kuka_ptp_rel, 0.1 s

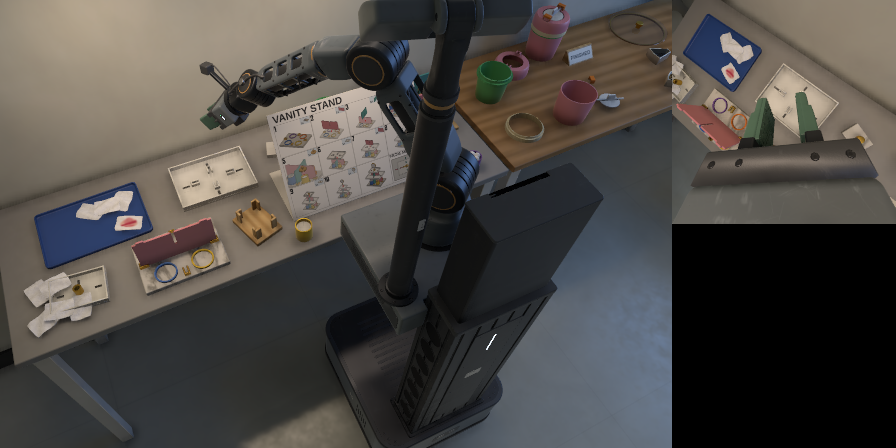R joints -39 30 100 -124 -8 -59, 517 397 261, 49 54 -68, 72 -69 -2, 30. Torso joints 535. Base. Camera -535 555 1219, 53 -26 -81, -42 -91 1

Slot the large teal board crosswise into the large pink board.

PTP_REL {A1 1.90, A2 -0.65, A3 0.61, A4 -7.51, A5 1.27, A6 9.18}
